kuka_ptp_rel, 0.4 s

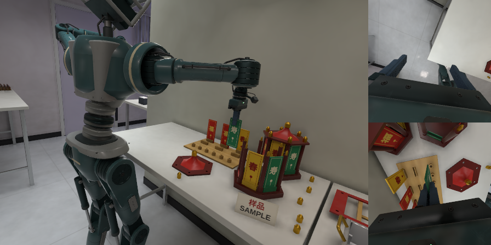R joints 99 69 -104 93 -87 84 -60, 461 -409 223, 0 1 -100, -99 11 0, 3. L joints -12 117 21 108 -62 88 -155, 379 388 380, 1 -1 -100, 0 -100 1, 110. Torso joints 491. Base. Camera -457 -720 463, 80 54 -27, 58 -81 9

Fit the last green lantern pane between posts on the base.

R: PTP_REL {A1 1.96, A2 5.70, A3 -3.01, A4 -1.20, A5 -0.36, A6 -0.48, A7 -40.93}
R: GRIP(0.0)
L: PTP_REL {A1 0.00, A2 0.07, A3 0.05, A4 -0.03, A5 0.07, A6 0.04, A7 0.00}
